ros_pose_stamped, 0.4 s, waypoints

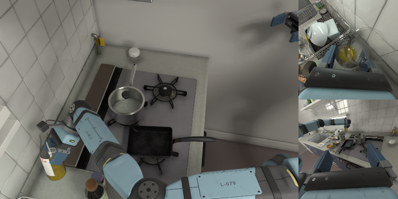R 483 -92 411, 21 97 -7, 98 -22 -4, 94. L 607 807 202, -21 80 -56, 96 6 -27, 63. Camera 124 743 975, 51 -34 -79, -56 -83 0
right_pose: {position: {x: 0.4828, y: -0.0920, z: 0.4114}, orientation: {x: -0.579, y: -0.447, z: -0.523, w: 0.438}}
right_gripper: {position: 0.0940}
left_pose: {position: {x: 0.6071, y: 0.8070, z: 0.2024}, orientation: {x: -0.649, y: -0.599, z: -0.222, w: 0.414}}
left_gripper: {position: 0.0631}

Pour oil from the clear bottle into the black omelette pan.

right_pose: {position: {x: 0.4825, y: -0.0923, z: 0.4115}, orientation: {x: -0.579, y: -0.446, z: -0.523, w: 0.438}}
left_pose: {position: {x: 0.6037, y: 0.7654, z: 0.2172}, orientation: {x: -0.718, y: -0.476, z: -0.224, w: 0.456}}
left_gripper: {position: 0.0531}
